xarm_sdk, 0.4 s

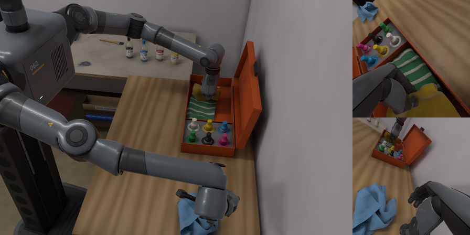R 736 -165 138, 0 1 -100, 34 94 1, 51, tips 17 13 124, 27 80 125, 6 80 125, -13 40 67. L 550 474 66, -10 50 -86, -17 84 51, 0, tips 15 -33 124, 24 -50 125, 6 -50 124, -14 -43 56. Base. Camera 749 -743 1027, -19 71 -67, 95 30 4
right.set_servo_cartesian([736.3, -165.4, 138.4, 179.6, -0.3, 160.2])
right.set_gripper_position(448)
right.move_thumb(16.8, 13.0, 123.7)
right.move_index(26.6, 79.9, 124.6)
right.move_middle(5.6, 80.4, 124.5)
right.move_ring(-13.1, 40.0, 66.6)
left.set_servo_cartesian([550.1, 473.6, 65.8, 149.5, 0.3, -168.6])
left.set_gripper_position(3)
left.move_thumb(15.5, -33.1, 124.0)
left.move_index(23.7, -50.3, 124.9)
left.move_middle(5.6, -49.5, 123.9)
left.move_ring(-13.6, -42.7, 56.0)
base.move(0.0, 0.0, 0.0)

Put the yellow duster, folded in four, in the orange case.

right.set_servo_cartesian([736.3, -165.3, 138.4, 179.6, -0.3, 160.2])
right.set_gripper_position(450)
right.move_thumb(17.0, 13.1, 123.8)
right.move_index(26.3, 80.1, 124.7)
right.move_middle(5.6, 80.6, 124.5)
right.move_ring(-13.3, 40.8, 66.2)
left.set_servo_cartesian([553.9, 456.7, 48.6, 147.0, 0.2, -168.6])
left.set_gripper_position(0)
left.move_thumb(19.3, -56.0, 115.4)
left.move_index(22.8, -38.0, 119.7)
left.move_middle(5.6, -41.6, 119.2)
left.move_ring(-13.4, -42.5, 56.1)
base.move(-0.1, 0.0, 0.0)
